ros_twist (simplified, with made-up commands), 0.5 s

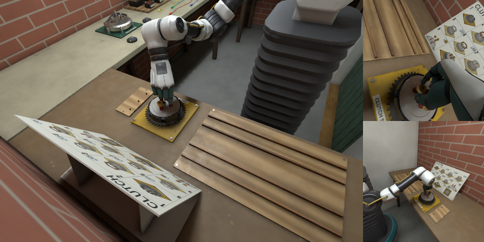R 516 -347 88, -1 -1 -100, 76 65 -1, 13, tips 15 27 125, 15 67 125, 7 43 74, -10 40 64, -22 40 58. Base. Camera 917 -18 558, -53 -38 -76, -52 85 -6

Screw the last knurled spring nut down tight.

twist: {linear: {x: 0.003, y: 0.001, z: 0.001}, angular: {x: 0.00, y: -0.01, z: 0.84}}
gripper: {position: 0.013}
thumb: {thumb_x: 0.000, thumb_y: 0.000, thumb_z: 0.000}
index: {index_x: 0.000, index_y: 0.000, index_z: 0.000}
middle: {middle_x: 0.000, middle_y: 0.000, middle_z: 0.000}
ring: {ring_x: 0.000, ring_y: 0.000, ring_z: 0.002}
little: {little_x: 0.001, little_y: -0.002, little_z: 0.005}
cmd_vel: {linear: {x: 0.000, y: 0.000}, angular: {z: 0.000}}
